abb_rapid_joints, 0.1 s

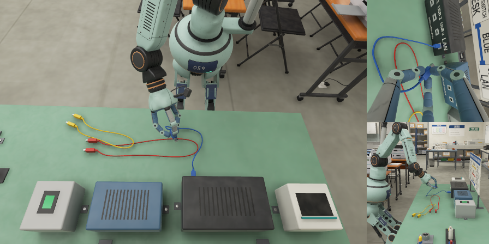R joints 33 28 122 98 44 -87, 477 -145 116, 65 33 -68, 69 -63 35, 15, tips 0 -16 146, 12 7 145, -15 9 146. Torso joints 230. Base. Camera 806 -148 713, -53 6 -85, 2 100 6
MoveAbsJ [33.2,27.9,121.6,98.4,44.3,-86.8], vmax, fine, tool0;
g_MoveTo 14.8;
Set_thumb [0.0,-15.7,145.7];
Set_index [11.7,6.5,144.5];
Set_middle [-14.6,8.7,145.7];
Set_torso [230.0];
Set_base [0.0,0.0,0.0];

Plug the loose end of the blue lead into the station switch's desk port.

MoveAbsJ [36.0,30.8,117.6,102.4,42.6,-84.2], vmax, fine, tool0;
g_MoveTo 11.6;
Set_thumb [0.0,-14.0,145.0];
Set_index [12.1,6.9,144.6];
Set_middle [-12.5,6.5,144.5];
Set_base [-0.1,-0.1,0.0];
